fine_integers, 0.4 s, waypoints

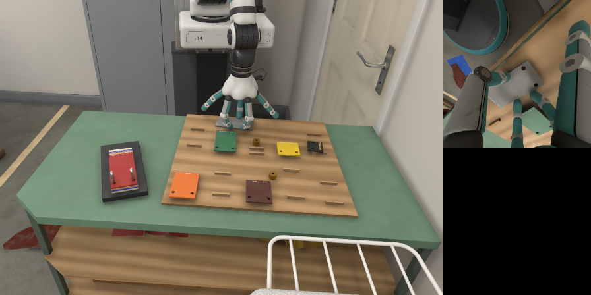R 454 50 24, 0 0 -100, 96 -27 0, 50, tips 0 -33 146, 110 -36 131, 19 28 146, -19 28 146, -109 -35 132. Base. Camera 1319 -119 540, -81 12 -57, 12 99 3
45368,5027,2450,-25061,-18914,-6,5048,0,-3269,14568,11044,-3590,13147,1902,2754,14592,-1896,2769,14611,-10947,-3549,13175,0,0,0

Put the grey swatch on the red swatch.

46620,3332,8846,-25616,-18183,-1,3484,0,-2732,14392,10029,-3257,13998,1661,2299,14440,-1638,2171,14422,-10005,-3239,13924,1,0,0
